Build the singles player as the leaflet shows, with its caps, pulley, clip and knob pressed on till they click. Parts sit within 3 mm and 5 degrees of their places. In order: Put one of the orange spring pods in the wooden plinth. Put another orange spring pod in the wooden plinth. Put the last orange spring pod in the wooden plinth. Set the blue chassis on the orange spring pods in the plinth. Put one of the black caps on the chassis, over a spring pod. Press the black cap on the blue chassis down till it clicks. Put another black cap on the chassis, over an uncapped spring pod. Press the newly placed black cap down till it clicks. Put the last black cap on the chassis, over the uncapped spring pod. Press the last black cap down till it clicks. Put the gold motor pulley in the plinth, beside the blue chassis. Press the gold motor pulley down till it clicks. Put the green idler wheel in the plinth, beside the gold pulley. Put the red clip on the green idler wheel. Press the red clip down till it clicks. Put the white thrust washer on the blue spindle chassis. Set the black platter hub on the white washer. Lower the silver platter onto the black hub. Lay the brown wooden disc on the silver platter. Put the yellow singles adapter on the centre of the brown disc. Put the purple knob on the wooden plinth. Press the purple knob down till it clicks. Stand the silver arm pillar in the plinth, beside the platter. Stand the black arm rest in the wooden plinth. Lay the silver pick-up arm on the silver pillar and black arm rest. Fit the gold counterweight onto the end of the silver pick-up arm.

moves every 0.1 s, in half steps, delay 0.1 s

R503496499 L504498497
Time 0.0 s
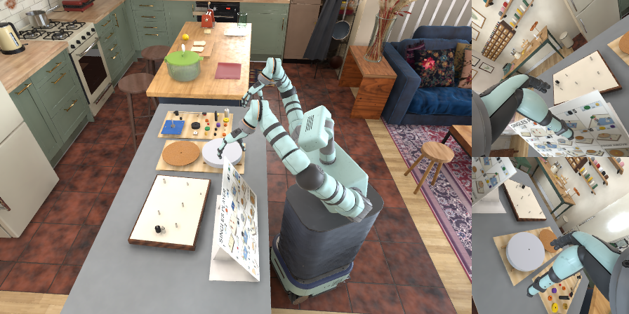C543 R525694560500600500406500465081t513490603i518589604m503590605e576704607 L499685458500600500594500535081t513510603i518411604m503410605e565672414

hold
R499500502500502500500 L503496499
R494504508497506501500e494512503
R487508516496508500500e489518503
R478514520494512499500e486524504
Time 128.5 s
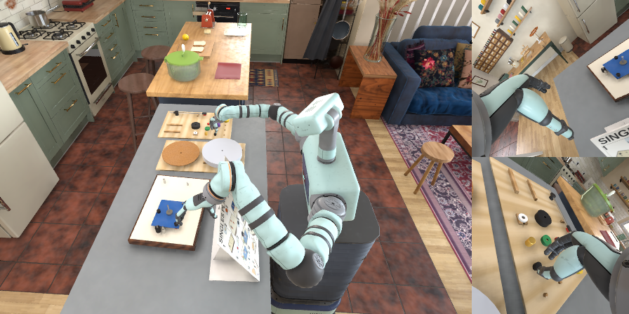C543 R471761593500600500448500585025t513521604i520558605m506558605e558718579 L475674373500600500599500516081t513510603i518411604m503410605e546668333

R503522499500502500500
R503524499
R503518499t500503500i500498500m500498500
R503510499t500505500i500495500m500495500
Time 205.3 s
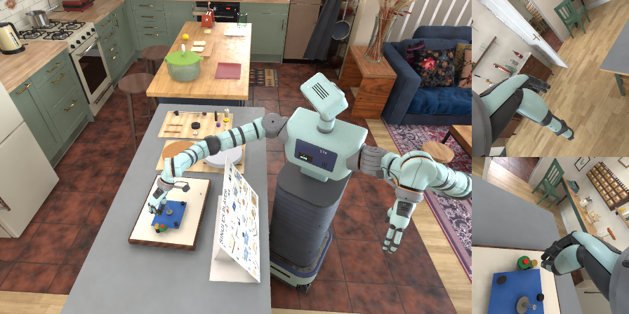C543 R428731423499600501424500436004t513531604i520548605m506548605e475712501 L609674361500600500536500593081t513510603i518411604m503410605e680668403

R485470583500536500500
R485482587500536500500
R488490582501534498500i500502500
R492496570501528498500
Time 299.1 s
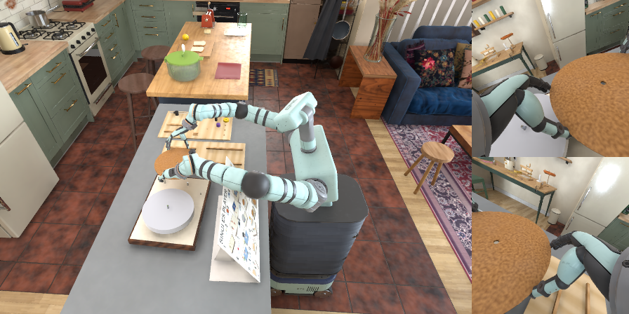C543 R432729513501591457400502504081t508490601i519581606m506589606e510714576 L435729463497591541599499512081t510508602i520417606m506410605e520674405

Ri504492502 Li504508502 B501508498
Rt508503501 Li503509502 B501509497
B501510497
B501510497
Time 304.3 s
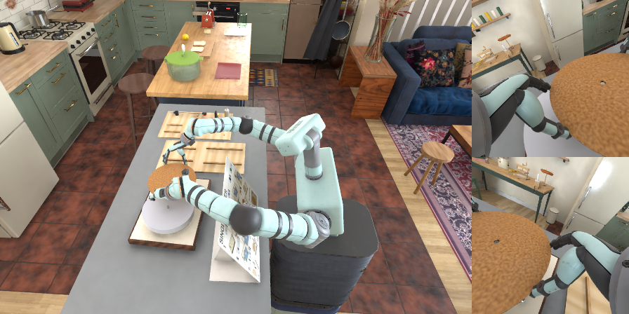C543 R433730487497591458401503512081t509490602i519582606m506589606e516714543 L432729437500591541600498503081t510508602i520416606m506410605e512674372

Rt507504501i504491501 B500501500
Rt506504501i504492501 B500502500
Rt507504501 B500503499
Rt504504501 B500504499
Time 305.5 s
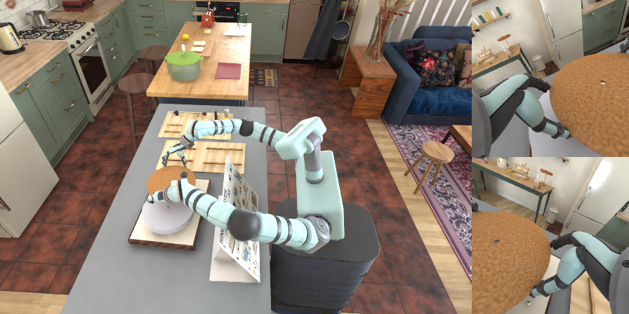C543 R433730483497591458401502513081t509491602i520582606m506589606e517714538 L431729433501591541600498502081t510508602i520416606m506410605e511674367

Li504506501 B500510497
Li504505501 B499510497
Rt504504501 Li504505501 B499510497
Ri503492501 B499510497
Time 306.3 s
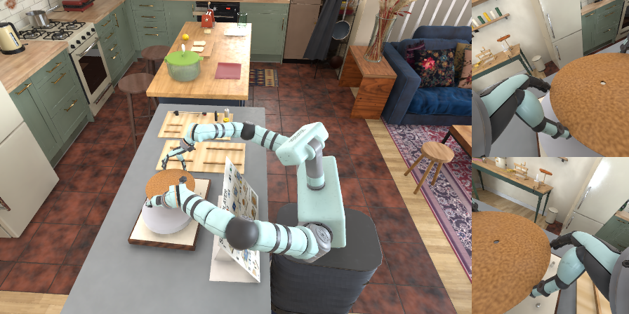C543 R434729477496591458401502515081t509491602i519582606m506589606e518714531 L431729428501591541600499500081t510508602i520417606m506410605e509674360

Li503509502 B499511497
Rt507503501i503492502 Li504507501 B500510497
Rt504504501i503492501 Li504506501 B500509497
Rt504504501 B499509497
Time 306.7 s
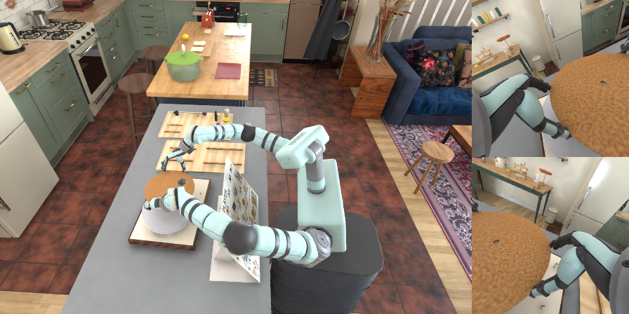C543 R434729474495591458401502516081t509490602i519582606m506589606e519714527 L430729424502591541600499499081t510508602i520417606m506410605e508673356

Rt508503501i504493501 Li504507501 B499509498
B499508498
B500508498
Ri504493501 Li503508502 B500507498
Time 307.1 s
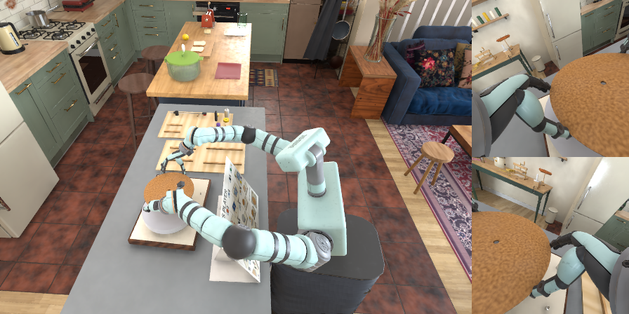C543 R434730472495591458401502517081t508490601i519582606m506589606e519714524 L430729422502591541600498499081t510508602i520417606m506410605e507674353

B500506498
Rt507504501 B499505498
Rt504504501 Li504506501 B499505498
B500504499
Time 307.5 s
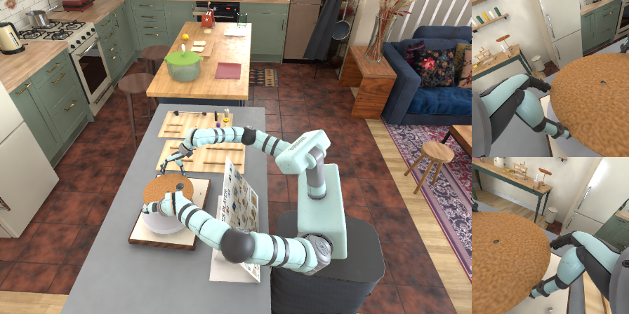C543 R433730470495591458402503517081t509490601i519582606m506589606e519714521 L429729420502591541600498498081t510508602i520417606m506410605e506674351

Rt508503501 B500503500
hold
hold
Ri504492501 B500504498
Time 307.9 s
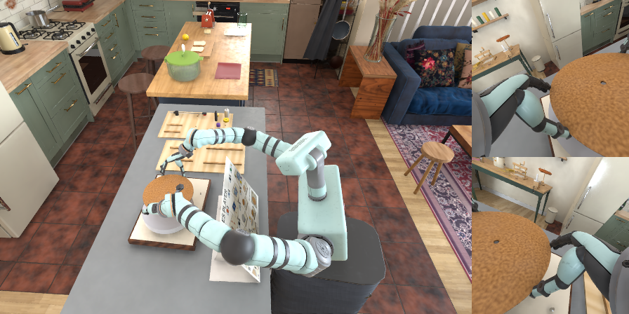C543 R434730468495591458402502518081t509490601i519582606m506589606e519714520 L429729419502591541600498498081t510508602i520417606m506410605e506674350

Rt506504501 B499514495
Rt508504501 Li503507501 B499523493
Rt507504501i503491501 L505498496503500499500 B499524493
Ri503491502 L504498497 B499514496
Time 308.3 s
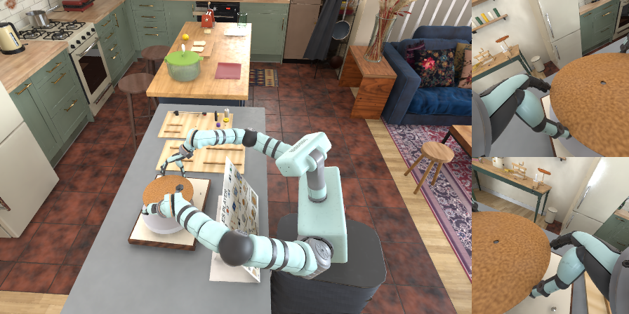C543 R434730468494590457402503519081t509490601i520582606m506589606e520714516 L429729418503591541600499497081t510508602i520417606m506410605e504674345

Rt504504501 Li503508502
Rt507503501
Rt508503501i503492501
Li503506501
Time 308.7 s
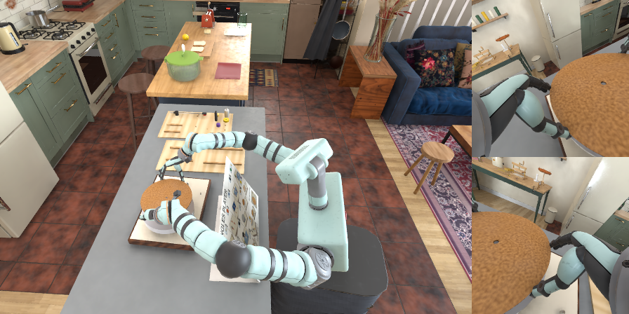C543 R434729463494591458402502520081t509490601i520582606m506589606e521714513 L429729413503591542600498496081t510508602i520417606m506410605e503673343

Rt504504501i503493501
Rt507504501
Rt508504501
hold
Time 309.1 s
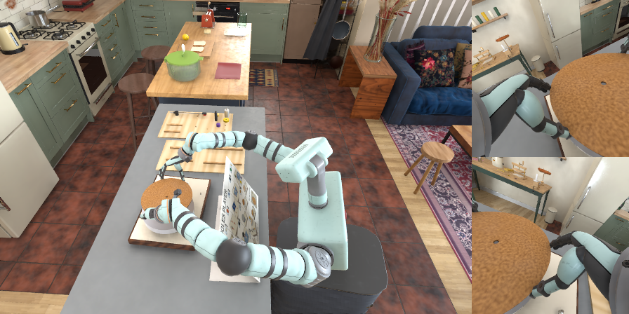C543 R434729462494591458402502520081t509490601i519582606m506589606e520714513 L429729413503591542600498496081t510508602i520417606m506410605e504673343

hold
Li503506501
Rt506503501
R505498487t508503501 L505500507
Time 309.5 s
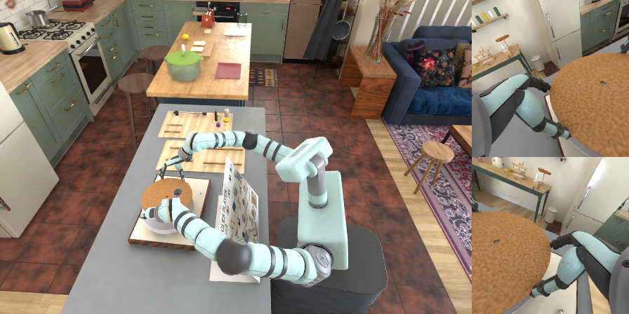C543 R434730463494591458402502519081t509491602i519582606m506589606e520714513 L429729414503591541600498496081t510508602i520417606m506410605e503673343

R507506488 L508506506
R507518488 L510518507
R506530489t507503501 L510530507i503507501
R504538488 L507536508e486520506
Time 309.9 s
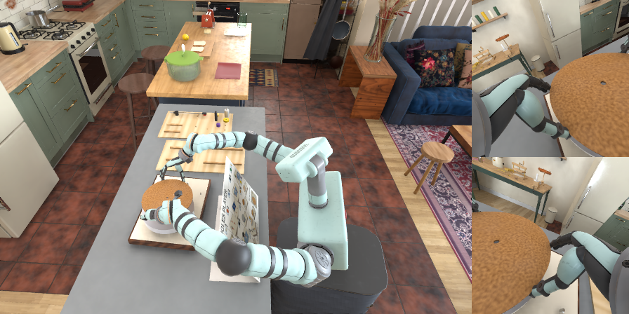C543 R434732463494591458402502519081t509490602i519582606m506589606e521715513 L429732413503591541600498496081t510508602i519417606m506410605e503674343

R504536488t504504501 L505536507e482526504
R504530488 L505530507i503508502e486520506
R504520488t508504501 L507520508e489514508
R506512489500496500500i504493501 L507510508i503508502
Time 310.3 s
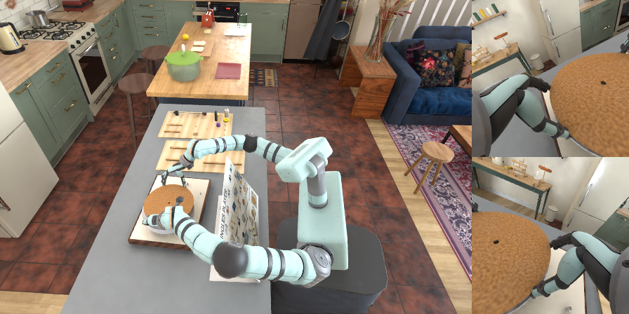C543 R434740462494591458402502519081t508490601i519582606m506589606e521720515 L429740413503591541600498496081t510508602i519417606m506410605e501677343

L507504508
L505500507
R502498488t507503501
hold
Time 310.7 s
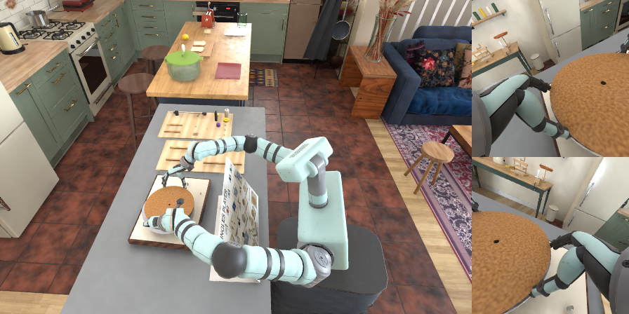C543 R434742463494591458402503519081t509491602i520582606m506589606e522721515 L429742413503591541600498496081t510508602i519417606m506410605e501678343

Rt506503501 Li504507501
Rt507504501
Rt506504501i503493501 Li504506501
Rt507504501
hold
Ri503492502 L506496510
Rt506503501
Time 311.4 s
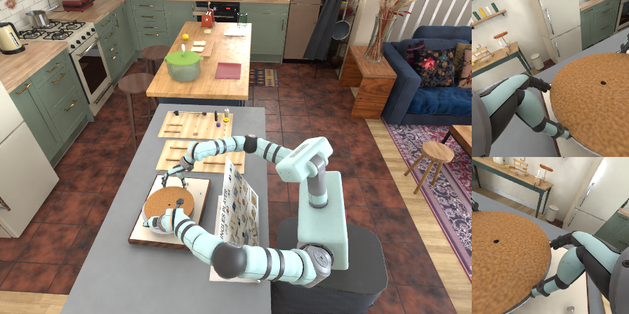C543 R434742462494591458402503519081t509491602i520582606m506589606e522721515 L429742413503591541600498496081t510508602i519417606m506410605e501678343

Rt507503501
Rt504503501i503492501
Rt507503501
Rt508504501i504494500
hold
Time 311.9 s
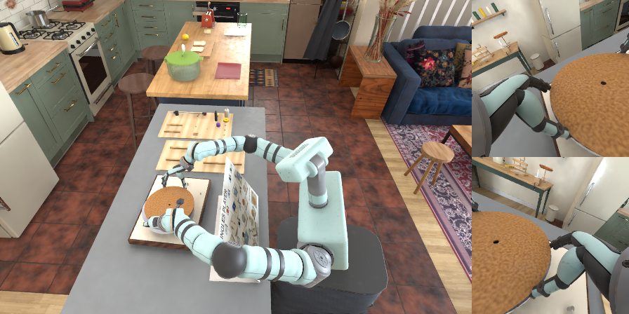C543 R434742462494591458402503519081t509490601i519581606m506589606e522721515 L429742413503591541600498496081t510508602i520417606m506410605e501678343

Rt506504501
Rt508503501
Rt507503501i503493502
Rt504504501i503492502
Rt508504501
hold
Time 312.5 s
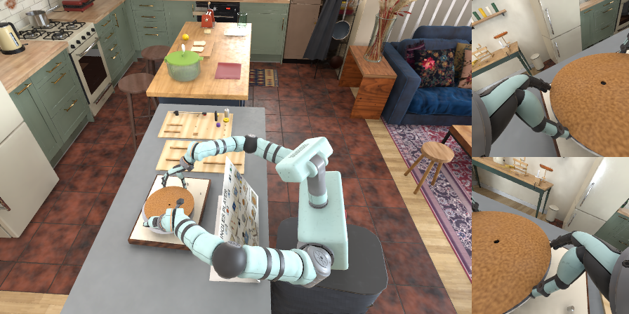C543 R434742462494591458402503519081t509491602i519582606m506589606e522721515 L429742413503591541600498496081t510508602i520417606m506410605e501678343

Rt508503501i504492501
Li503507502
R501496489t508503501 L503496511
R493498492 L496498512i504507501
R489498494t504504501 L491500513i504506501
R493500492t507504501i504492502 L495500513i504504500
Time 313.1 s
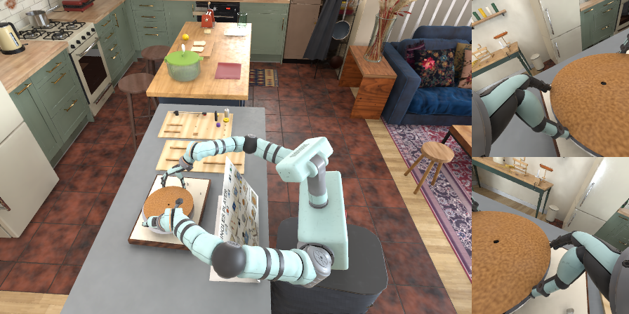C543 R433743463495591458402503519081t509490601i519581606m506589606e521721514 L428742414503591541600498496081t510508602i519418606m506410605e500678343

R499500490t508504501 L501500510i504501500
R504500488t508503501i504492501 L506502510i505500500
R506502489 L507504508i505498499
R504504488t506503501i504493501 L507504508i505498499
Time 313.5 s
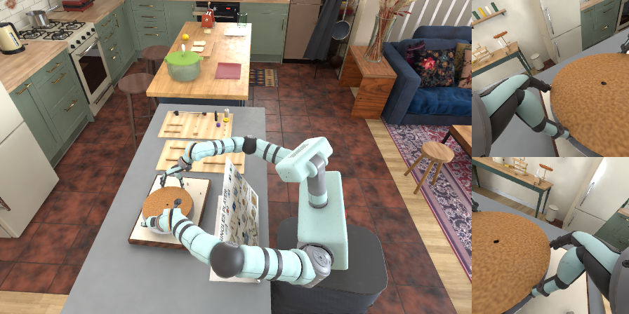C543 R432743463494591458402503519081t509490602i519582606m506589606e521721513 L427743414503591541600498496081t510509602i519417606m506410605e499679344

R502506488t506504501 L504504509i505497499
L504504509i505496499
R504500488 Li505496499
Li505497499
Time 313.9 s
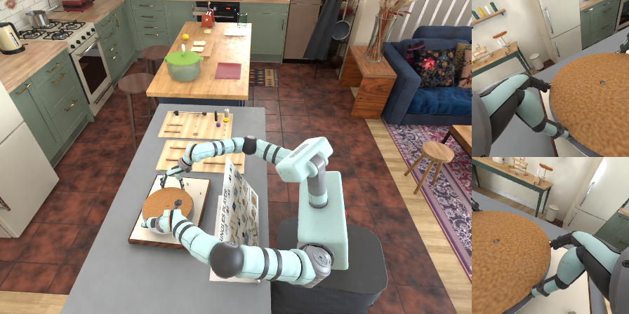C543 R432745463494591458402502519081t509491602i520582606m506589606e521722513 L427745414503591541600498496081t509508602i521413605m506410605e499680344

Li504499499
hold
Li503501500
hold
Ri503493501 Li503500500
hold
Li502500500
Rt504503501
hold
Rt508502501i503492502
Rt506503501
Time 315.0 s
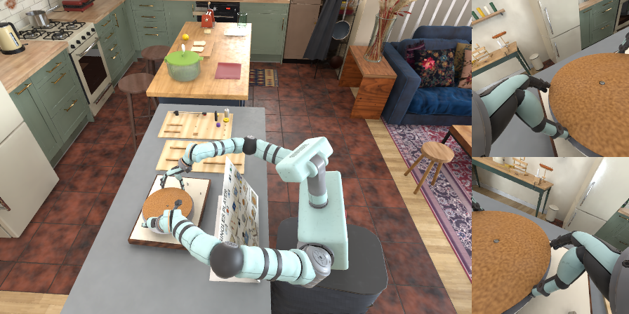C543 R432745463494591458402502519081t509491602i520583606m506589606e521722513 L427745414504591541600498496081t509508602i521410604m506410605e499680344

Rt508503501 Li502501500
Rt504504501i502492501
Rt507503501
Ri503494501
Rt504504501i503494501
Rt507503501
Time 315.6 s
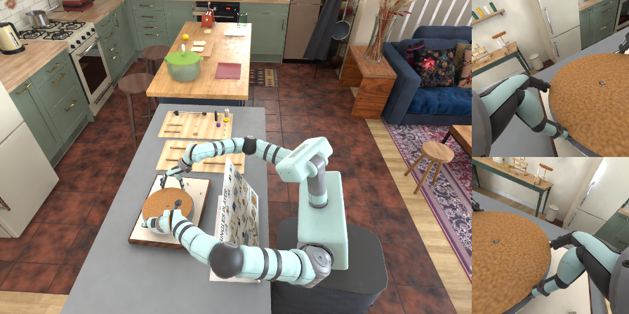C543 R432745463494591458402502519081t509491602i519582606m506589606e521722513 L427745414504591541600498495081t508508602i520412604m506410605e499680344

Rt508503501i503494501
hold
Rt506503501 Li503499500
Rt504504501
hold
hold
Rt508503501
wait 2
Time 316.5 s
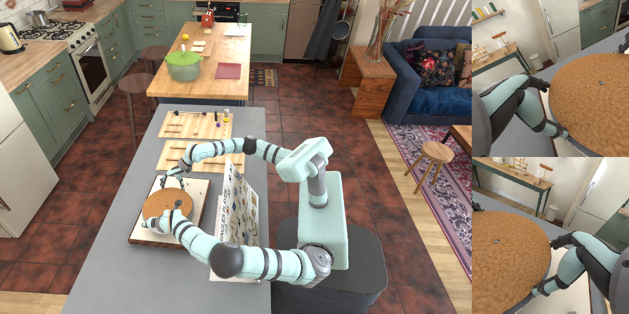C543 R432745463494591458402502519081t509491602i519582606m506589606e521722513 L427745414504591541600498495081t508508602i520410604m506410605e499680344

Li502502501
Rt507503501
Ri503493501
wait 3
Ri503493501
Li502502501
Ri503492502
Ri503491502 Li502503501
Ri503492501
Ri503492501
hold
hold
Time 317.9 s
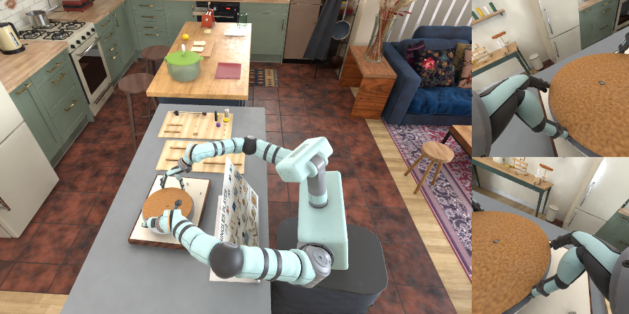C543 R432745463494591458402502519081t510490602i519581606m506589606e521722513 L427745414504591541600498495081t508508602i520411604m506410605e499680344

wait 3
R505502491 L505502507
R505506491 L506506506
R505504498 L504504497
R505500507 L501500489
R506496514 L502498483
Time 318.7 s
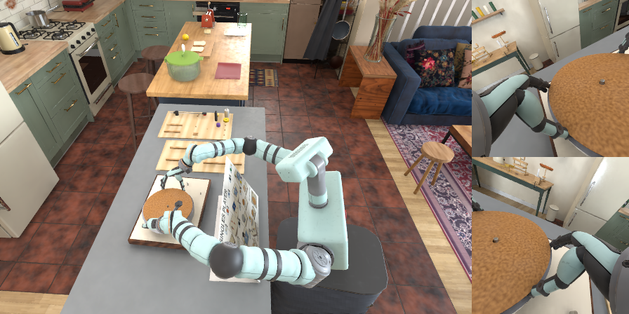C543 R432746463494591458402502518081t510490602i520581606m506589606e521723514 L427746414504591542600498495081t508508602i520411604m506410605e499681344

R507492517t502503501 L501494480t501499500i500501500
R505482512t500500501i499500500 L500484487500498500500i499499500
R504470505t496497501i498511499 L501472494498496499500t498494503i498503500m500503500
R504450500503502499500i498514497 L500454496493494501500t499488503i498509501m500508500
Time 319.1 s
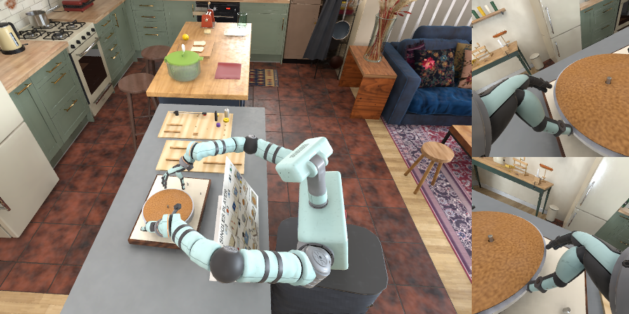C543 R433745467495591458402502518076t515493603i522575607m506589606e522723516 L427745410504591542600498496081t514506602i522413605m506410605e499681341

R506430501507504499500t499498500 L498440492487490500500t500487502i499513501m500512500
R511414506510504499500t500499500 L489442483485488499500i500511500m500512500
R518402509511506497500i500502500 L480452473485488499500t500494499i500509499m500512500
R525400513511506497500i500501500 L480472473489492499500t500498500i500501500m500503500
